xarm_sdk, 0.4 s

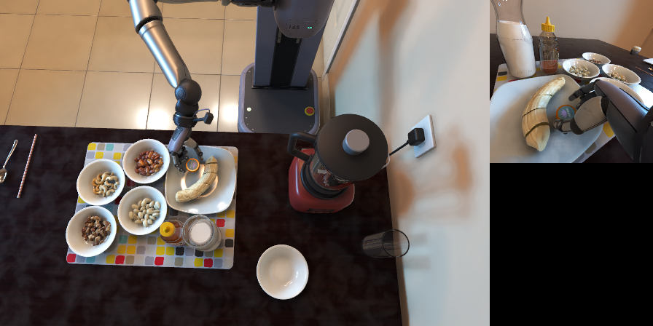R 520 -305 42, 49 40 -77, 63 -77 0, 29, tips 13 10 105, 12 68 105, 5 36 62, -9 34 55. Camera 786 -143 915, -30 -1 -95, -3 100 0
arm.set_servo_cartesian([520.5, -305.1, 42.4, 179.6, -39.3, 39.5])
arm.set_gripper_position(309)
arm.move_thumb(12.6, 10.4, 104.6)
arm.move_index(12.5, 68.1, 105.2)
arm.move_middle(5.4, 36.4, 62.2)
arm.move_ring(-8.6, 33.7, 55.2)

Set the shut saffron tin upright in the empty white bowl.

arm.set_servo_cartesian([520.0, -305.8, 32.5, 179.6, -39.4, 39.7])
arm.set_gripper_position(307)
arm.move_thumb(12.6, 10.5, 104.6)
arm.move_index(13.1, 68.0, 105.3)
arm.move_middle(5.4, 36.3, 62.2)
arm.move_ring(-8.6, 33.9, 55.9)
